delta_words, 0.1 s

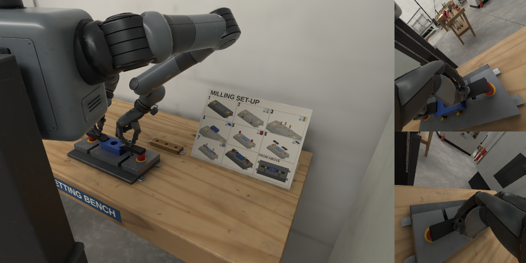R -255 527 859, 0 100 0, -98 0 -21, 11, tips 17 33 123, 25 59 124, 6 62 125, -14 43 56. L -408 526 946, 1 100 0, 34 0 94, 8, tips 17 -32 123, 25 -61 125, 6 -52 123, -13 -42 57. Base. Camera 637, 1 49 87, 100 -2 0

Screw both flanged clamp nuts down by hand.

R away 1 ccw 1 close 11t500499500i500501500m500501500r500500500 L away 1 ccw 1 close 8t500501500i500499500m500499500r500501500 B500500500
